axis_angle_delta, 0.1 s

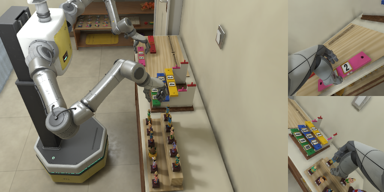R 630 -336 235, 0 0 -100, 90 44 0, 28, tips 15 29 134, 25 73 135, 7 73 135, -11 74 131. L 541 329 57, 0 0 -100, -99 -11 0, 54, tips 13 -15 134, 25 -86 136, 6 -86 135, -12 -87 131. Base. Camera 605 -1189 1045, -2 73 -68, 100 4 1

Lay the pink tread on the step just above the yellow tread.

right position: 0.0 0.0 0.0; thumb: 0.0 0.0 -0.1; index: 0.0 0.0 0.0; middle: 0.0 0.1 0.0; ring: 0.0 0.0 0.0
left position: 0.0 -0.1 -0.8; gripper: 5.5; thumb: 0.0 0.0 0.0; ring: 0.0 0.0 0.0
base: 0.0 0.0 0.0
